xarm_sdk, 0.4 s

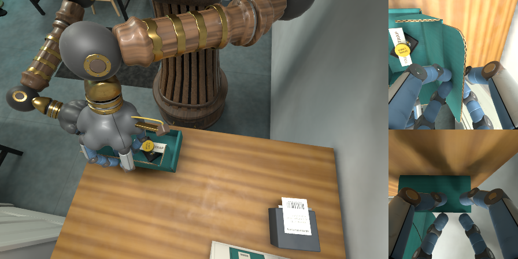R 660 -135 873, 1 83 -56, -71 40 58, 39, tips 0 -28 179, 28 0 179, -1 30 179, -28 1 179. L 793 11 1055, 34 -11 -93, 69 70 18, 14, tips 0 19 176, 16 -1 175, 0 -15 175, -18 1 176. Base. Camera 881 234 1531, -38 -10 -92, -17 98 -4
right.set_servo_cartesian([659.7, -134.8, 872.6, 133.7, 36.4, -151.0])
right.set_gripper_position(168)
right.move_thumb(0.0, -28.5, 178.8)
right.move_index(28.1, -0.1, 178.6)
right.move_middle(-1.0, 29.7, 179.3)
right.move_ring(-28.1, 1.3, 178.6)
left.set_servo_cartesian([793.3, 10.8, 1054.7, 169.3, 18.4, 131.8])
left.set_gripper_position(59)
left.move_thumb(0.0, 18.5, 175.9)
left.move_index(16.3, -1.2, 175.5)
left.move_middle(0.4, -14.7, 174.8)
left.move_ring(-17.6, 1.4, 176.3)
base.move(0.0, 0.0, 0.0)

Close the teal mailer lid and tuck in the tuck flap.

right.set_servo_cartesian([658.6, -134.4, 863.5, 134.8, 35.2, -150.3])
right.set_gripper_position(101)
right.move_index(28.2, -0.1, 178.6)
right.move_middle(9.1, 16.5, 173.3)
right.move_ring(-23.6, -11.5, 177.2)
left.set_servo_cartesian([807.5, 10.7, 1029.8, 155.3, 28.8, 126.0])
left.move_thumb(0.0, 18.4, 175.4)
left.move_index(15.6, -0.2, 175.3)
left.move_middle(0.2, -14.7, 174.7)
left.move_ring(-15.9, 0.1, 175.7)
